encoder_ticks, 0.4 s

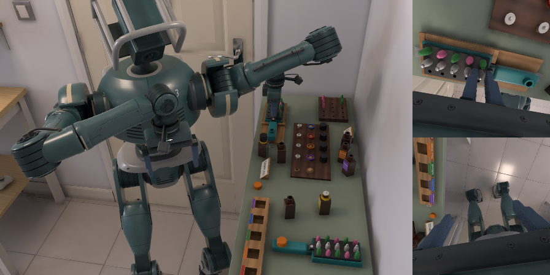R joints 108 12 -78 112 -68 97 -76, 287 20 242, 0 0 -100, 0 -100 0, 110. L joints 143 57 66 133 86 55 50, -110 459 58, -1 1 -100, 90 -43 -1, 14. Torso joints 372. Base. Camera 1098 -28 952, -78 14 -61, 23 97 -7
3272,2181,1162,3328,1276,3155,1184,110,3678,2693,2802,3560,3026,2669,2613,14,372,0,0,2048

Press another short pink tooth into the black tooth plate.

3272,2181,1162,3328,1275,3155,1184,110,3647,2675,2799,3448,2929,2717,2769,14,372,0,0,2048
